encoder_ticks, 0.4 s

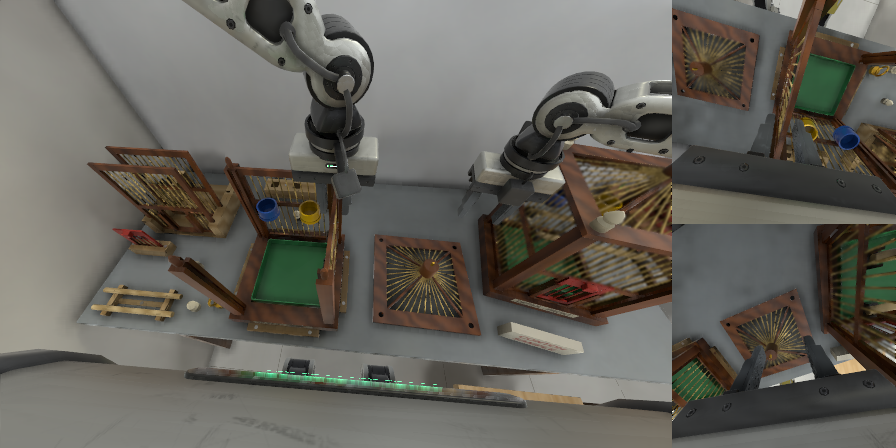R joints 100 60 -108 114 -89 79 64, 400 -258 201, 0 0 -100, -20 -98 0, 54. L joints 134 6 -131 111 -51 51 72, 356 24 255, 0 0 -100, 2 100 0, 26. Torso joints 427. Base. Head 4 55. Camera 112 5 549, 57 4 -82, 7 -100 0
3186,2733,817,3343,1031,2951,2780,54,3567,2119,557,3307,1473,2628,2867,26,427,0,0,2048,2093,2672

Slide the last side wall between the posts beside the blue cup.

3187,2733,817,3343,1031,2951,2780,54,3618,2223,599,3303,1500,2744,2745,26,427,0,0,2048,2093,2672
